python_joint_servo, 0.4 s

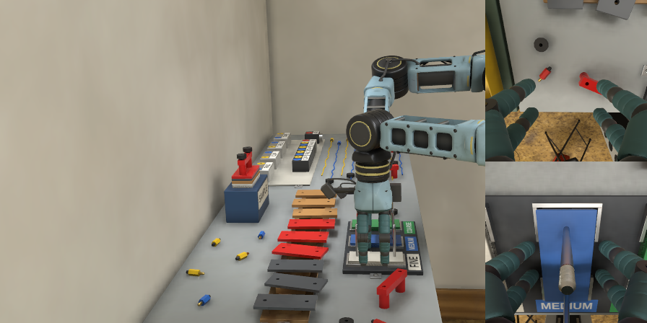R joints 92 11 -113 99 -92 67 -3, 386 15 24, 0 0 -100, 2 -100 0, 67, tips 19 -41 131, 19 43 131, -19 43 131, -19 -41 131. L joints 65 86 -66 120 -92 90 -56, 385 364 133, 0 0 -100, 1 -100 0, 65, tips 19 40 131, 19 -41 131, -19 -41 131, -19 40 131. Torso joints 737. Base. Camera 366 1543 596, 20 -95 -24, -98 -19 -6
right.servo_j([1.603, 0.200, -1.972, 1.731, -1.608, 1.175, -0.056])
right.gripper.move(0.067)
right.move_thumb(0.019, -0.041, 0.131)
right.move_index(0.019, 0.043, 0.131)
right.move_middle(-0.019, 0.043, 0.131)
right.move_ring(-0.019, -0.041, 0.131)
left.servo_j([1.136, 1.507, -1.159, 2.101, -1.605, 1.565, -0.974])
left.gripper.move(0.065)
left.move_thumb(0.019, 0.040, 0.131)
left.move_index(0.019, -0.041, 0.131)
left.move_middle(-0.019, -0.041, 0.131)
left.move_ring(-0.019, 0.040, 0.131)
torso.move(0.737)
base.move(0.000, 0.000, 0.000)

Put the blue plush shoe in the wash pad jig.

right.servo_j([1.640, 0.217, -1.943, 1.764, -1.577, 1.206, -0.053])
right.gripper.move(0.059)
right.move_thumb(0.019, -0.036, 0.131)
right.move_index(0.019, 0.035, 0.131)
right.move_middle(-0.019, 0.037, 0.131)
right.move_ring(-0.019, -0.035, 0.131)
left.servo_j([1.136, 1.508, -1.159, 2.103, -1.605, 1.565, -0.974])
left.move_index(0.019, -0.040, 0.131)
left.move_middle(-0.019, -0.040, 0.131)
left.move_ring(-0.019, 0.041, 0.131)
